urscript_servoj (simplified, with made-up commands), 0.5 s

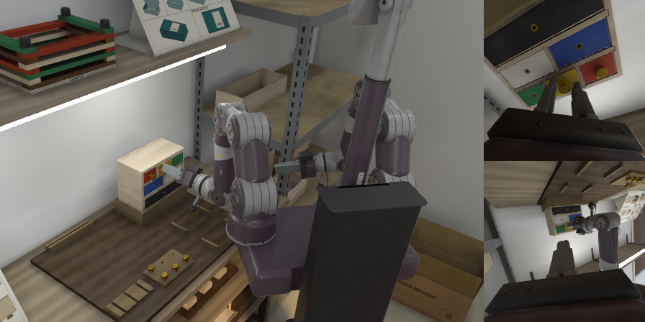R joints 4 25 45 102 -80 -74 9, 421 0 211, 26 93 -26, -96 28 1, 0. L joints 4 32 60 91 40 -92 -34, 487 360 187, 73 69 0, -56 59 58, 30. Torso joints 763. Base. Camera -866 490 1042, 83 -23 -51, -22 -97 8
right: servoj([0.0622, 0.4370, 0.7862, 1.7757, -1.3955, -1.2846, 0.1584])
right: rq_move(255)
left: servoj([0.0656, 0.5631, 1.0440, 1.5811, 0.6926, -1.6073, -0.5878])
left: rq_move(173)
set_torso([0.763])
set_base([0.000, 0.000, 0.0000])

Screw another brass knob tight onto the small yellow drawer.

right: rq_move(254)
left: servoj([0.0671, 0.4869, 1.1743, 1.4795, 0.6884, -1.5737, 0.5005])
set_base([0.000, 0.000, -0.0001])
